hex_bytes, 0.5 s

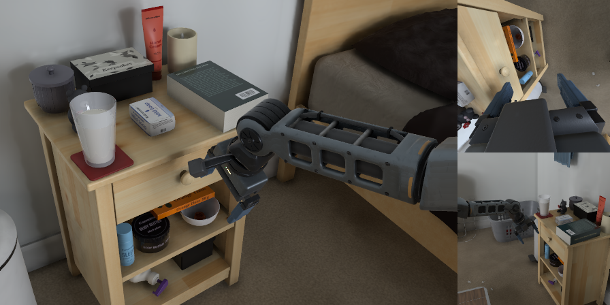R 23 591 665, -26 91 34, 55 43 -72, 94. Camera 1138, 4 60 80, 100 -6 0

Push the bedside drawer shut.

done
